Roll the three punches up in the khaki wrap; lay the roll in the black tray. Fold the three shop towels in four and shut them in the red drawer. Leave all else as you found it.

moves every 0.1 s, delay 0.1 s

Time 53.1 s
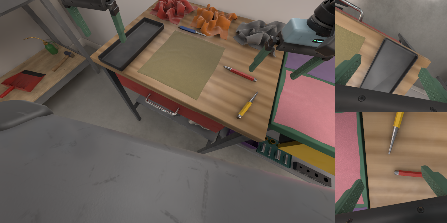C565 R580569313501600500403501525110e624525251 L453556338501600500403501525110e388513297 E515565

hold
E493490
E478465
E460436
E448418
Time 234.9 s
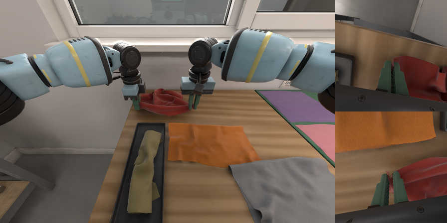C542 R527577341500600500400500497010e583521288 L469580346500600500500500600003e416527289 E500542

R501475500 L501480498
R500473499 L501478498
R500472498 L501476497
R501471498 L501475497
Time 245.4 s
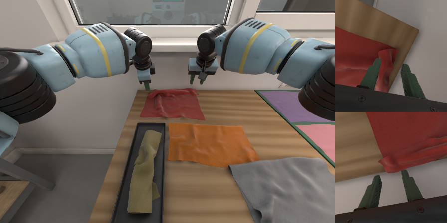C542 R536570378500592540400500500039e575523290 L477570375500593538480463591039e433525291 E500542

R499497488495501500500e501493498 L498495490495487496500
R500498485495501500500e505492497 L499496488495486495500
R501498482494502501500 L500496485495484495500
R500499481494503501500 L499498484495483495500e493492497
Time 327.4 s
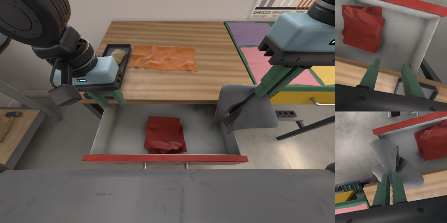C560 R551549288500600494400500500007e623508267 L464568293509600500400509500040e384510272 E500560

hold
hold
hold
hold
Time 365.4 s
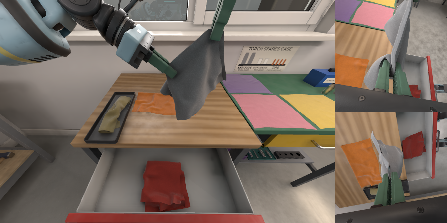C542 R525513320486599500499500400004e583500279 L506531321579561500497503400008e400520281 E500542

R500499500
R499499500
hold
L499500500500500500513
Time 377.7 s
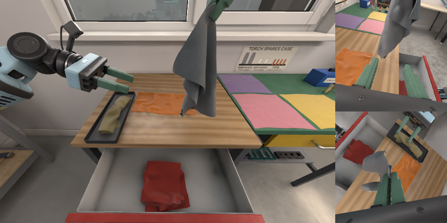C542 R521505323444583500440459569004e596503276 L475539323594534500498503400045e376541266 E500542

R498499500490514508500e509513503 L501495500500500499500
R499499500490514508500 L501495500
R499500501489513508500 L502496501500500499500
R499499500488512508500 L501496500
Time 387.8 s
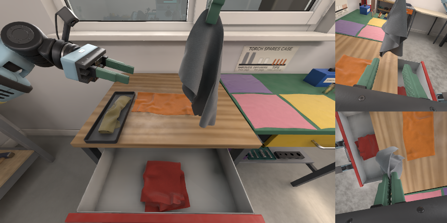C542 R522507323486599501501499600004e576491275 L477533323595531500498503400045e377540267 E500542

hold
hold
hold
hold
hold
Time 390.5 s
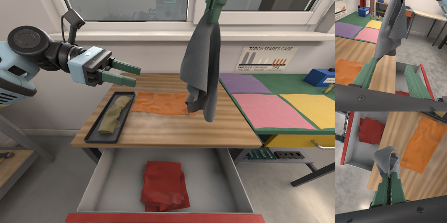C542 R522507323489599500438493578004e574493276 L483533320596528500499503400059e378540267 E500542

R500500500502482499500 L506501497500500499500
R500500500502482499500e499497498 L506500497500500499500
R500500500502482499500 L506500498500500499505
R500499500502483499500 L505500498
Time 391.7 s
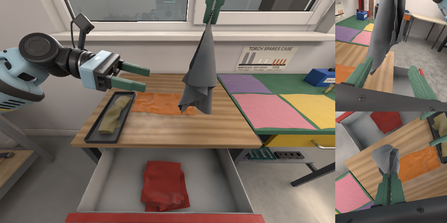C542 R522507323492600500403493524004e573491276 L489534317597524499499503400068e379542269 E500542

R500500499500494500500 L502500499
R500500500500496500500
hold
hold
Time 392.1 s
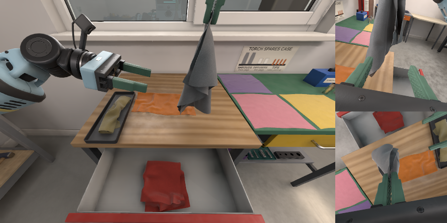C542 R522507323492600500402493517004e573491276 L489534317597524499499503400068e379542269 E500542

hold
hold
hold
hold
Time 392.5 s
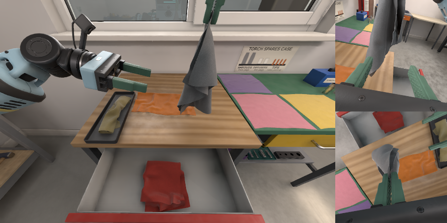C542 R522507323492600500402493518004e573491276 L489534317597524499499503400068e379542269 E500542

hold
hold
hold
hold
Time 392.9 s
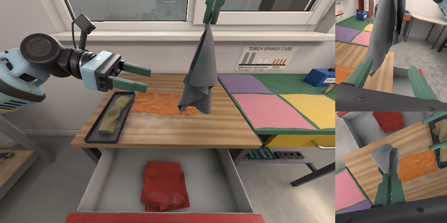C542 R522507323492600500402493518004e573491276 L489534317597524499499503400068e379542269 E500542

hold
hold
hold
L506498500499504500497
L513496499497508499489e516508515
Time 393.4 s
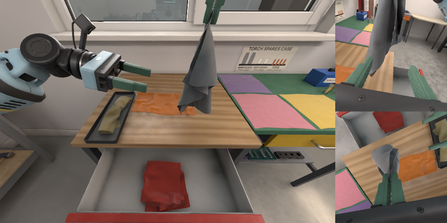C542 R522507323492600500402493518004e573491276 L490534317597524497496503400066e380542270 E500542

L519495499496511499500e523510520
L521495500496512500493e530510523
L522494500496512500500e533509523
L522495499495512500496e534509521
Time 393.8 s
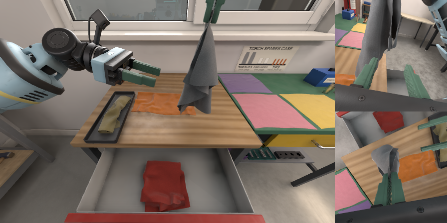C542 R522507323492600500402493518004e573491276 L498531317595523479479497402050e393546280 E500542

L521496499496509500500e531509517
L520498499498506500500e527508513
L518499498
L517501498
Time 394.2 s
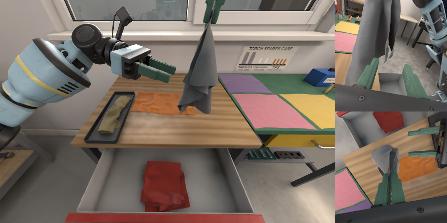C542 R522507323492600500402493518004e573491276 L506530316592522469469493405046e404549285 E500542

L516502496
L516503495500500499497
L516504495
L515505495
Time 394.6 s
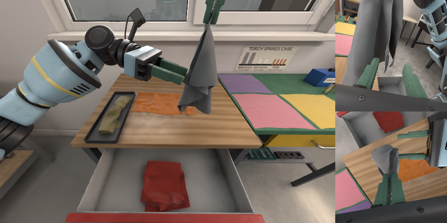C542 R522507323492600500402493518004e573491276 L513531315592521468469493405043e408550287 E500542

L513504494
L511503494
L509503496
L507503497
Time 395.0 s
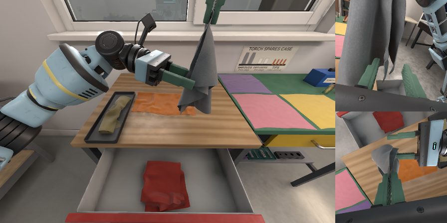C542 R522507323492600500402493518004e573491276 L519533312593521468469493405043e410551288 E500542

L504501498
hold
L500500500
hold
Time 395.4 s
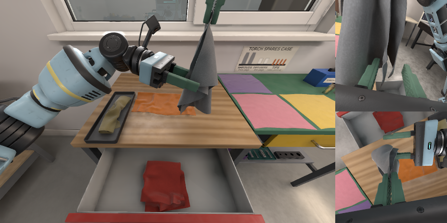C542 R522507323492600500402493518004e573491276 L520533312593521469469493405043e410551288 E500542

hold
L500500500500500500492
hold
L500499500
hold
L500499500500500500493
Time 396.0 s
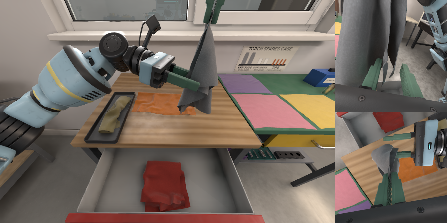C542 R522507323492600500402493518004e573491276 L520533312593521469469493405035e410551288 E500542

hold
hold
hold
L500500500500500500493
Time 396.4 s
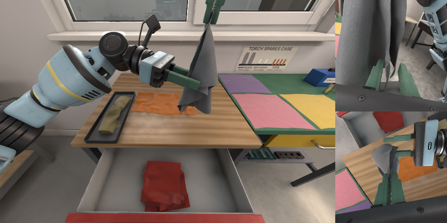C542 R522507323492600500402493518004e573491276 L520533312593521469469493405028e410551288 E500542

hold
L500499501
hold
L500500500
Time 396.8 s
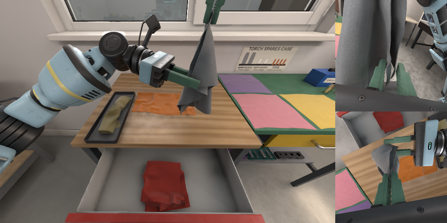C542 R522507323492600500402493518004e573491276 L520532312593521469469493405021e411550288 E500542

hold
L500500500500500500493
hold
L500499500
hold
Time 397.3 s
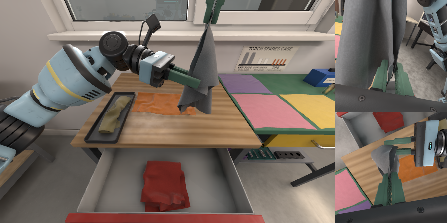C542 R522507323492600500402493518004e573491276 L520533312593521469469493405014e411550288 E500542

hold
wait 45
L500500500500500500493
hold
hold
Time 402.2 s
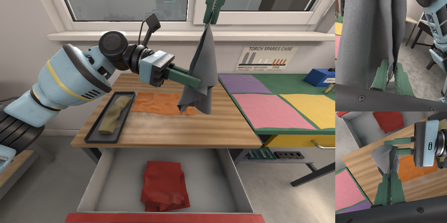C542 R522507323492600500402493518004e573491276 L520532312593521469469493405005e411550288 E500542

L500499500500500500504
L500499500500500500495
hold
hold
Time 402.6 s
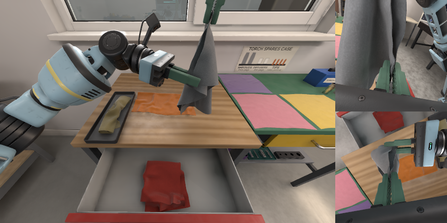C542 R522507323492600500402493518004e573491276 L520532312593521469469493405002e411550288 E500542

hold
hold
hold
hold
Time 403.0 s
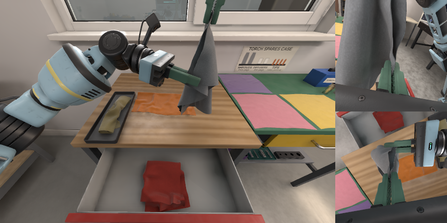C542 R522507323492600500402493518004e573491276 L520532312593521469469493405002e411550288 E500542

hold
R500500500500503500500 L497499501500499503500
R500500500499506501500 L493499501500498506500
R499499499499508502500 L490498501501498507500
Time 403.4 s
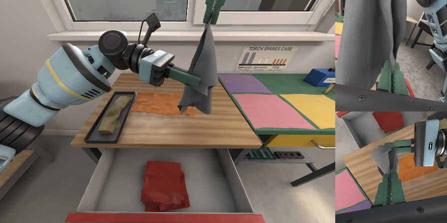C542 R522507323492600500402492521004e573491276 L519532312592524469470492405002e409548288 E500542

R499499500499509503500 L489498501501498508500
R499499500499510503500 L489498501501498509500
R499500500499511504500 L489498501501498509500
R498500500499512504500 L488498501501498510500
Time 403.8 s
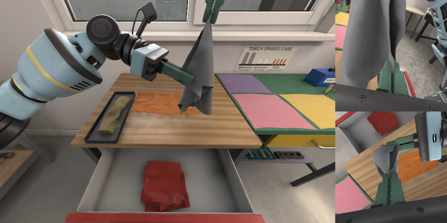C542 R521507323488599500407489535004e575492276 L515531312589535473474490404002e407541287 E500542

R499500500498512504500e506498497 L488497502501497510500
R499499500498512505500 L488496502501497511500e495477496
R499499499498512506500 L487495502501498511500e498477497
R499499499497513507500 L487494503502498511500e498478496
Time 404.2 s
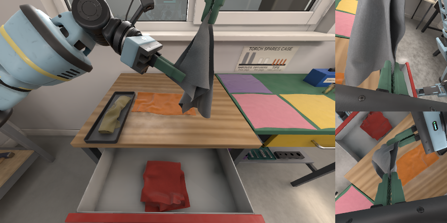C542 R521506323481598500416484551004e578491275 L510530313584549477480488403002e405532286 E500542

R499499500496513508500 L487494503502497512500
R498499500496514509500 L487493503502497512500
R498499500496514509500 L487492503502497512500
R499499500496513509500 L488492504502498512500
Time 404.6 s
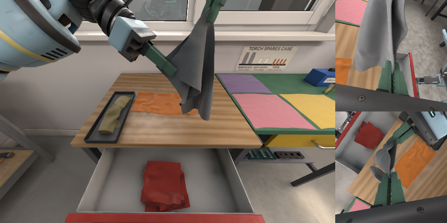C542 R520506323470595500431478569004e584493275 L504527314575564481486488402002e405523284 E500542

R499499500495513510500 L488492504502498512500
R499500500494513510500e514511504 L489492504502498512500
R499499500494512510500 L490491504503498511500
R499499500494512510500e514514504 L490490504503498511500
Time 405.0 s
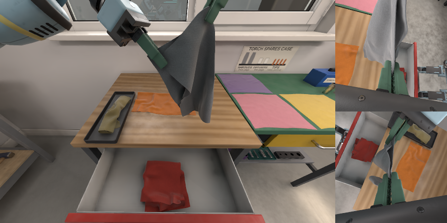C542 R519506323457590500449475582004e590497275 L499523316563577486491489401002e409514283 E500542

R499499499494511510500 L491490504502498512500
R500500500493511510500e514514503 L491490504502498512500
R499499501493511510500 L492490504503499511500
R499499500493510510500e512515503 L492490504503499510500
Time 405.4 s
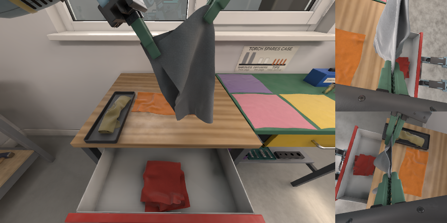C542 R519506322444583500468477592004e596503276 L495519318549587490495492400002e414506281 E500542

R499500500493509510500 L493491504503499510500
R499500500492508510500 L495490504503498510500
R500499500492508510500 L495490504502498510500
R500499500492508510500 L495490504502499509500
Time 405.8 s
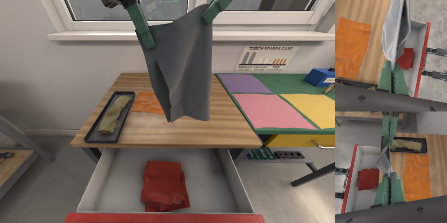C542 R518505322432573500484485597004e601509277 L492515320535593495498495400002e421500280 E500542

R499499500492508510500 L496490504502500509500
R499500500493507510500 L496491504503500509500
R500499500493506509500 L497492503503499508500
R500500500494504507500 L497493502502499506500
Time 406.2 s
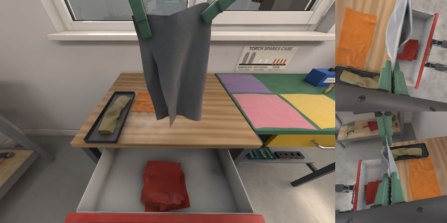C542 R518505322422562501496494600004e606514276 L490511321523597498499499400002e428495278 E500542

R500500500496503505500 L497495502501500505500
L498497501
R500499500499501501500
R500499500
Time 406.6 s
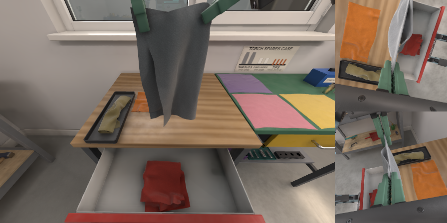C542 R518505322418557501501500600004e608515276 L490509322517599500499500400002e431494277 E500542

hold
hold
hold
hold
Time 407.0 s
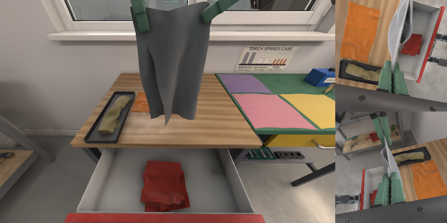C542 R518505322418557501501500600004e608515276 L490509322517599500499500400002e431494277 E500542

hold
hold
hold
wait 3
B499503500
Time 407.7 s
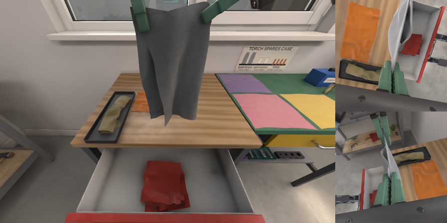C542 R518505322418557501501500600004e608515276 L490509322517599500499500400002e431494277 E500542

B495509500
B491516500
B488521500
B485526500
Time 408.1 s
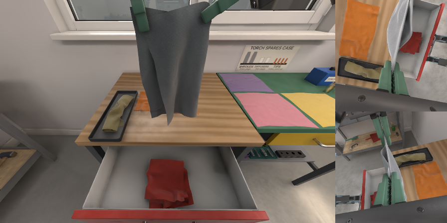C542 R518505322418557501501500600004e608515276 L490509322517599500499500400002e431494277 E500542

B483530500
B481533500
B481534501
B480534501
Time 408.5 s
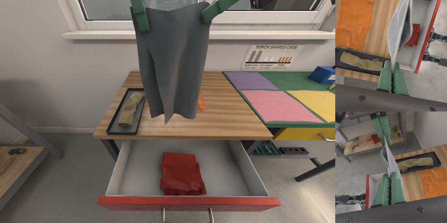C542 R518505322418557501501500600004e608515276 L490509322517599500499500400002e431494277 E500542

B481534500
B482532500
B484529500
B486524500
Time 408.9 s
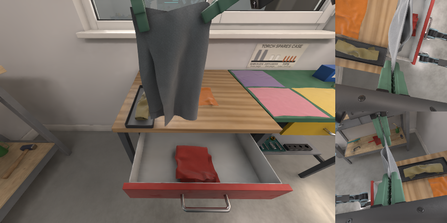C542 R518505322418557501501500600004e608515276 L490509322517598500499500400002e431494277 E500542

B489519500
B492513500
B496508500
hold
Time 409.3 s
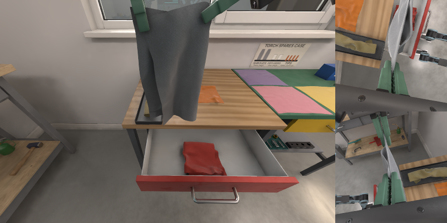C542 R518505322418557501501500600004e608515276 L490509322517598500499500400002e431494278 E500542

hold
hold
L500500500
hold
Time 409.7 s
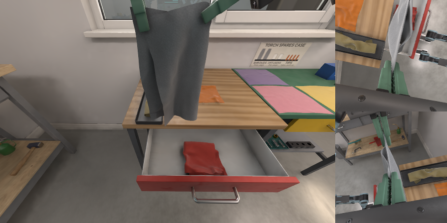C542 R518505322418557501501500600004e608515276 L490509322517599500499500400002e431494277 E500542

hold
hold
R500504496 L500504496500500501500
R500508491 L500508492500500502500
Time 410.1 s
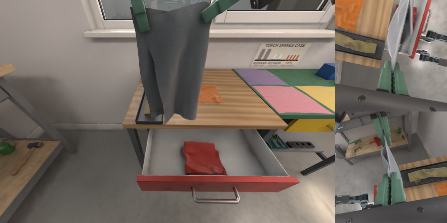C542 R518506322418557501501500600004e609516275 L490509321517599500499500400002e430494277 E500542

R501511488 L500511489500500503500
R502512486 L500512487500500503500
R502514486 L500514485500500503500
R501515486 L500514485500500504500
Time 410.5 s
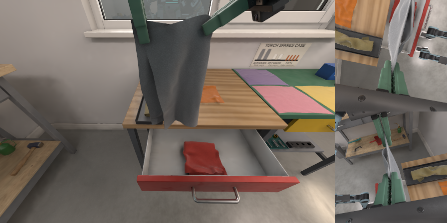C542 R518511316418557501501500600004e614519273 L490515316512599500499500400002e425495278 E500542

R500515486 L500514487500500504500
R501515487 L500515488500500504500
R501516489 L500515489500500505500
R500516490 L500516490500500505500
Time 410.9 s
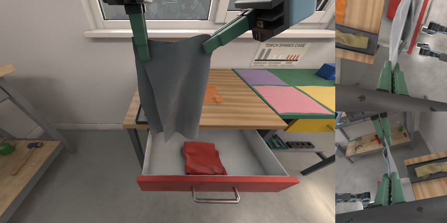C542 R518519310418557501501499600004e618523270 L490522310504600501499501400002e423496278 E500542

R500517490 L500517490500500506500
R500518491 L499517491500500507500e501500500
R500518491 L500518491500500508500e503499500
R500518491 L500518491500500507500e504500501
